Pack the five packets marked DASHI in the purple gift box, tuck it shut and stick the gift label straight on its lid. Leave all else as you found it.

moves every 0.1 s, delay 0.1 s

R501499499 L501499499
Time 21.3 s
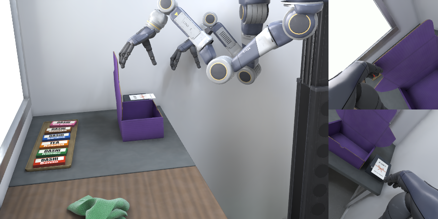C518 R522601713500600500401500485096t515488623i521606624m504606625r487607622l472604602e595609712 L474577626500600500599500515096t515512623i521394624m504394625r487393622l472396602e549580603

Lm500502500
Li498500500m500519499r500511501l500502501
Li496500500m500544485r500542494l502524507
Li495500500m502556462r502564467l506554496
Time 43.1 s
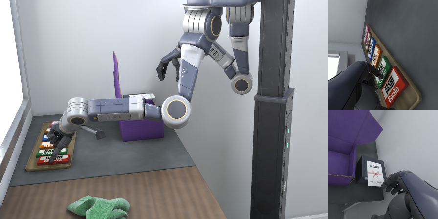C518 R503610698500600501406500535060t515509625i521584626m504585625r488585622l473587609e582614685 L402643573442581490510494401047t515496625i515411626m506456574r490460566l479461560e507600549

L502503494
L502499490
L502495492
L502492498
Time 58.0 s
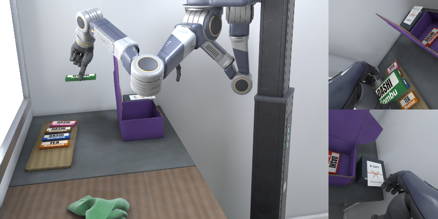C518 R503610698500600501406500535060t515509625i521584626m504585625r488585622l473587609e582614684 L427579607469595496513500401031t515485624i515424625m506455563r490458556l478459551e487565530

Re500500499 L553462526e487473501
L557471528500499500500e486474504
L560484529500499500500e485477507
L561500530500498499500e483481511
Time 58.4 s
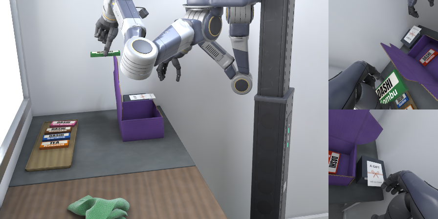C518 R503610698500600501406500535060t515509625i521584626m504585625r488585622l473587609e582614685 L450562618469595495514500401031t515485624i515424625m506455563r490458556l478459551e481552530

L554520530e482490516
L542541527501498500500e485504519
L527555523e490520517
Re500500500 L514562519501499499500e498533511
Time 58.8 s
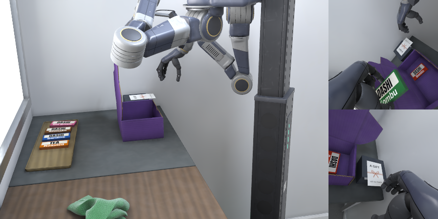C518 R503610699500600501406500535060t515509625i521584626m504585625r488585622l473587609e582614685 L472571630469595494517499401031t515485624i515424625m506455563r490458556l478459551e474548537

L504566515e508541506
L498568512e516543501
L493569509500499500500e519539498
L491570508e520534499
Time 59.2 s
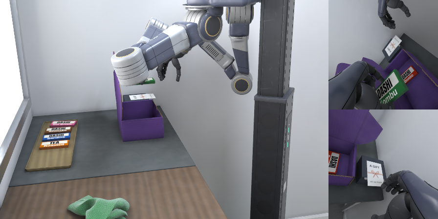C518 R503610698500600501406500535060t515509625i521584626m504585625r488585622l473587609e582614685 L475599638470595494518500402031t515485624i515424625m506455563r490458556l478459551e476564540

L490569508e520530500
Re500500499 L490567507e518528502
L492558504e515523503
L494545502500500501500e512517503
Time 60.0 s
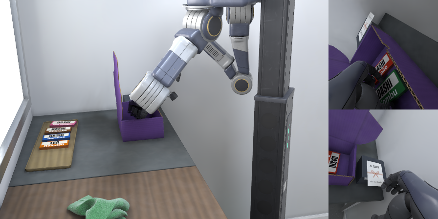C518 R503610698500600501406500535060t515509625i521584626m504585625r488585622l473587609e582614684 L470645642470595494519500402031t515485624i515424625m506455563r490458556l478459551e488584542

hold
hold
Lt500488499r500499500
hold
L500500499
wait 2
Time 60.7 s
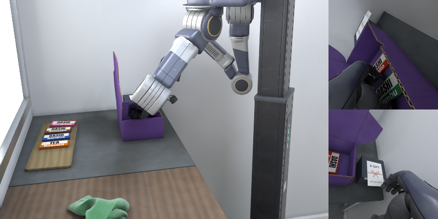C518 R503610699500600501406500535060t515509625i521584626m504585625r488585622l473587609e582614685 L469647642470595494519500402031t515485624i515424625m506455563r490457556l478459551e489584542

Lt500491499i501509499
L500499499t500497500i500503500
L501498499t500501500i500499500
L501496500t500502500i500498500
L501487500t500503500i500497500
L501474500t500504500i500496500
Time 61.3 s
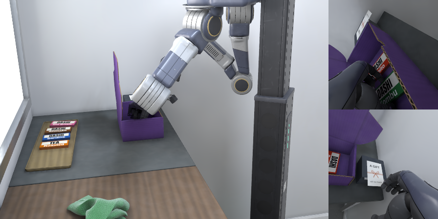C518 R503610698500600501406500535060t515509625i521584626m504585625r488585622l473587609e582614685 L469646642470595494519500402034t515487624i514422625m506455563r490457556l478459551e488584542

L502456501t500509500i500489500m500501505r500502503l500501501
L503441501i500491500m500502507r500503504l500502505
L504433501t500505500m500502508r500502506l500501504
L504431501i501498500m500500506l500501503
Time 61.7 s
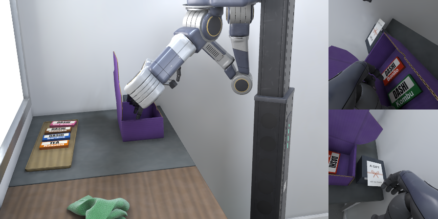C518 R503610698500600501406500535060t515509625i521584626m504585625r488585622l473587609e582614685 L469628642470595494519500402045t515494625i514412626m506456567r490459558l478460553e483577541

L502431501500499500500m500499504r500500503l501500502e474468509
Re500500501 L500432500r500500502e474463510
L495432499r500500502l501500502e477460509
L490433498m500500501r500500502l500500502e483461507
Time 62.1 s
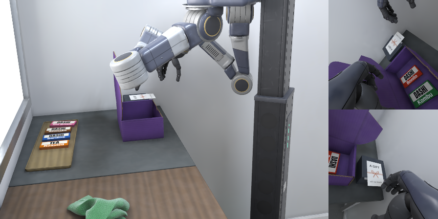C518 R503610699500600501406500535060t515509625i521584626m504585625r488585622l473587609e582614684 L470598642469595494519500402048t515496625i515411626m506456573r490460563l479460557e472563545

Re500500499 L480436497r500500502e489463503
L470442494l500500502e495469499
L455459491e501483494
L443481489r500500501
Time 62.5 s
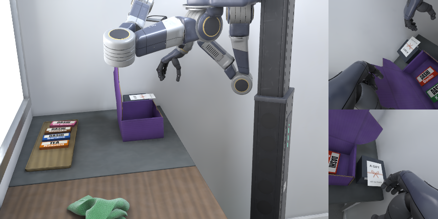C518 R503610699500600501406500535060t515509625i521584626m504585625r488585622l473587609e582614684 L461570640469595494519500402048t515496625i515411626m506456574r490460565l479460559e467547546

L440508487
L442528488
L447541489e507527498
L452547490e507526500
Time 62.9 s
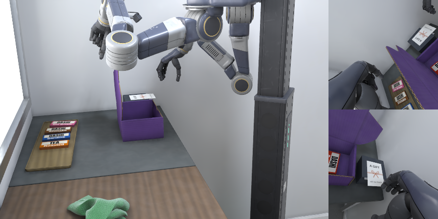C518 R503610698500600501406500535060t515509625i521584626m504585625r488585622l473587609e582614684 L436571635470595494519500402048t515496625i515411626m506456574r490460566l479461560e470552544

L456551490e506527504
L458554491e505526507
Re500500502 L461557492e503525510
L463558492e502524513
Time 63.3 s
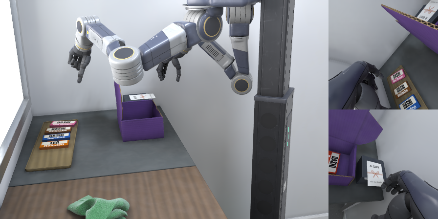C518 R503610698500600501406500535060t515509625i521584626m504585625r488585622l473587609e582614684 L415593631470595494519500402048t515496625i515411626m506456574r490460566l479461560e472563545

L465559493e501523517
L468559494e500521520
L474557495e499519521
L479552496e498516522
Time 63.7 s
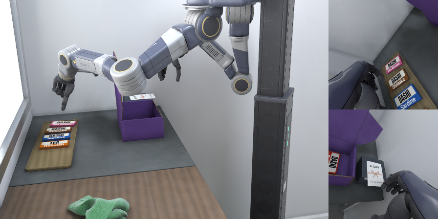C518 R503610699500600501406500535060t515509625i521584626m504585625r488585622l473587609e582614684 L399618628470595494520500402048t515496625i515411626m506456574r490460566l479461560e472573552

L486541497
L492530498
L496524499
L498520500
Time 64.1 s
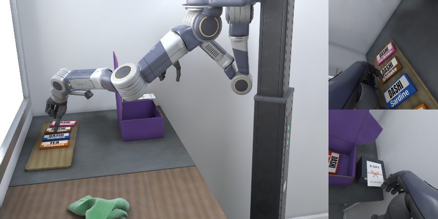C518 R503610699500600501406500535060t515509625i521584626m504585625r488585622l473587609e582614684 L391637626470595494520500402048t515496625i515411626m506456574r490460566l479461560e472578560

L500512500
hold
hold
hold
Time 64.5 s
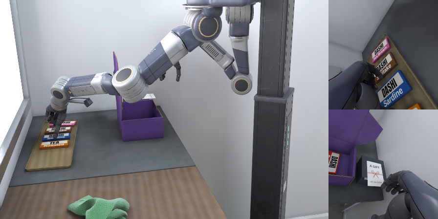C518 R503610698500600501406500535060t515509625i521584626m504585625r488585622l473587609e582614684 L390643626470595494520500402048t515496625i515411626m506456574r490460566l479461560e472581563

hold
hold
L502498501
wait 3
L501505500t501493500i500507500
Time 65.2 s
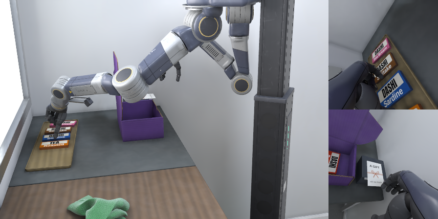C518 R503610698500600501406500535060t515509625i521584626m504585625r488585622l473587609e582614684 L391643627470595494520500402048t515496625i515411626m506456574r490460566l479461560e472581562

L501510500t501489500i500511500
L502509500t501489500i500511500
L502505500t500490500i500509500
Lt500498500i500503500r500500499
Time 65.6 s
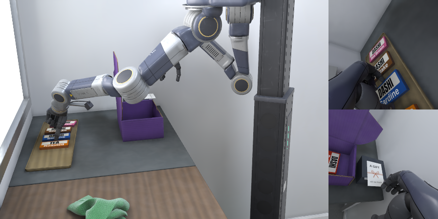C518 R503610698500600501406500535060t515509625i521584626m504585625r488585622l473587609e582614684 L391646626470595494520500402033t515486625i515421626m506456574r490460566l479461560e473582564

L501501501t500495499i500507499m500500498r500500497l500500498
Lt501491498i501511498m500500497
L501500500t501490499m500500497r500500497l501500497
Lt501487499i501512499m500500497r500500497
Lm500500497l501499498
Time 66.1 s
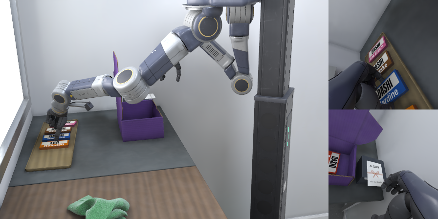C518 R503610698500600501406500535060t515509625i521584626m504585625r488585622l473587609e582614684 L391647627470595494520500402031t515485624i515423625m506456572r490460563l479460558e473582564

L502497500m500500497r500500497l500500498
L503487501i501512498m500500497r500500497l500500498
L505472502e497489488
Re500500504 L511455503m500500497r500499497l500499498e497484480
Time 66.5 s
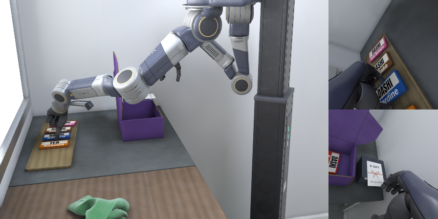C518 R503610698500600501406500535060t515509625i521584626m504585625r488585622l473587609e582614684 L391645627470595494520500402030t515485624i515423626m506456568r491460560l479460555e473582563

L518442506e498481478
Re500500503 L524438509m500500497l500499498e497480479
L528437510e496478483
L530438511m500499498r499499499l500499498e495477486
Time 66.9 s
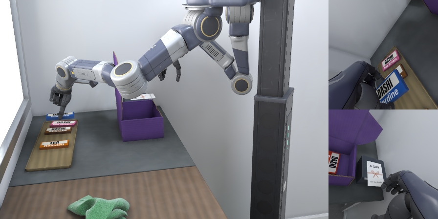C518 R503610698500600501406500535060t515509625i521584626m504585625r488585622l473587609e582614684 L398622629469595494520500402030t515485625i515423625m506456565r491459557l479459553e472574553

L531439512e494475490
Re500500500 L533440513e492474494
L535440513r500499499e491472497
L538442514e490471501
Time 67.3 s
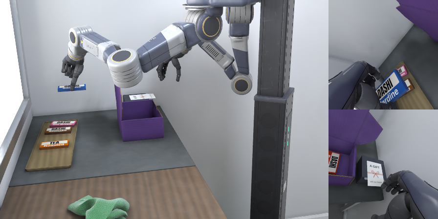C518 R503610698500600501406500535060t515509625i521584626m504585625r488585622l473587609e582614684 L411595634469595494520500402031t515485625i515423625m506455563r490458556l478458551e470563548

L540445515e490470503
L545450515e491471505
Re501500502 L550455516e491471508
L556464518e490473512
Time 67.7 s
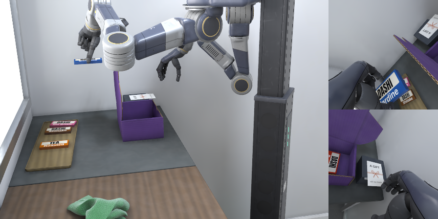C518 R503610698500600501406500535060t515509625i521584626m504585625r488585622l473587609e582614684 L429571640469595494520500402031t515485625i515423625m506455563r490457556l478458551e466550548

L560475520e490475516
L562491521e490481519
L561509520e490489523
L551531518e491503522
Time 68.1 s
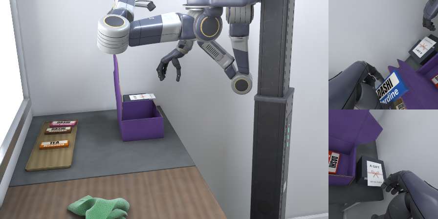C518 R503610699500600501406500535060t515509625i521584626m504585625r488585622l473587609e582614685 L454561648469595494520500402031t515485625i515423625m506455563r490457556l478458551e462539554

Re500500498 L539548516e493516520
L525560512e497527513
Re500500498 L513565509e501535506
L504566507e505539501
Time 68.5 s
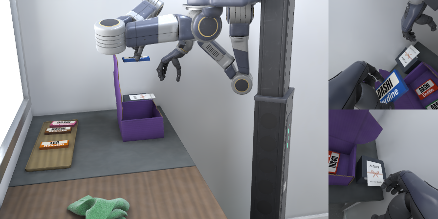C518 R503610699500600501406500535060t515509625i521584626m504585625r488585622l473587609e582614684 L472580655469595493520500402031t515485625i515423625m506455563r490457556l478458551e459545563

Re500500503 L498567507e509539497
L492567507e511537494
L489566506e513535495
L488564505e513532497
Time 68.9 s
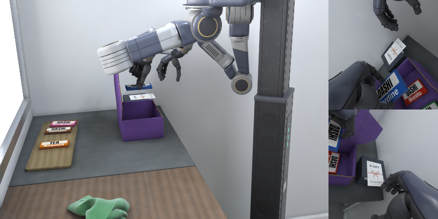C518 R503610699500600501406500535060t515509625i521584626m504585625r488585622l473587609e582614685 L471610659470595494520500402031t515485625i515423625m506455563r490457556l478458551e462561563

L488559504e513528499
L491547503e511522500
L495534501
L497526500
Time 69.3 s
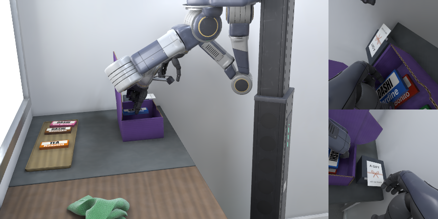C518 R503610699500600501406500535060t515509625i521584626m504585625r488585622l473587609e582614684 L467635661470595494520500402031t515485625i515423625m506455563r490457556l478458551e468574563

L498521500
L500511500500501500500
hold
Lt500488498
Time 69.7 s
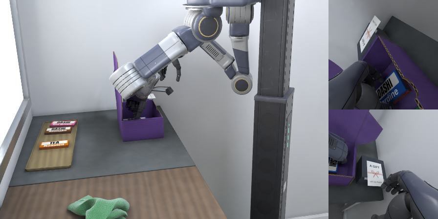C518 R503610699500600501406500535060t515509625i521584626m504585625r488585622l473587609e582614684 L466644661470595494519500402031t515485625i515424625m506455563r490457556l478458551e470578564

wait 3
L500501499
hold
hold
L500500499t500491499i502509499
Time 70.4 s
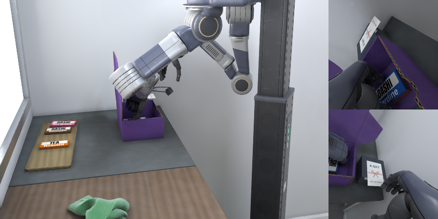C518 R503610699500600501406500535060t515509625i521584626m504585625r488585622l473587609e582614684 L466644661470595494519500402031t515485624i514424625m506455563r490457556l478458551e470578563

L500499500t500497500i500503500
L500498500t500501500i500499500
L501496500t500502500i499498500
L501487499t500503500i500497500
L502474499t500504500i500496500
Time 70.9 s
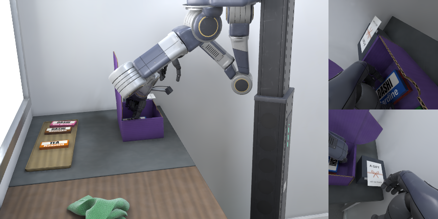C518 R503610699500600501406500535060t515509625i521584626m504585625r488585622l473587609e582614684 L465643661470595494519499402034t515487624i514421625m506455563r490457556l478458551e470577563

L503456497t500509500i500490500m500501505r500500503l500502504e488477497
L504441495m500502507r500501504l500501503e485468496
L504434494500500501500t500505500m500501508r500502507l501502506e485463497
L504432494i501498500m500500506r500501504l500500503e487462498
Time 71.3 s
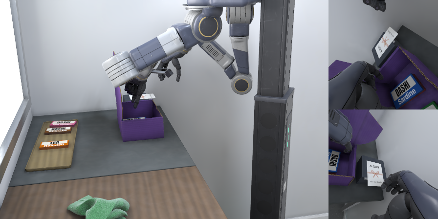C518 R503610699500600501406500535060t515509625i521584626m504585625r488585622l473587609e582614685 L466622660470595494519500402046t515495624i514412626m506457568r490458559l478460554e465568562

L502432494499501502500m500500504r500500504l500500503e488459499
L499432495m500500503r500500502l500500502e490458499
Re500500500 L495432496500501501500r500500502e494459499
L488434496500501502500r500500502e498461497
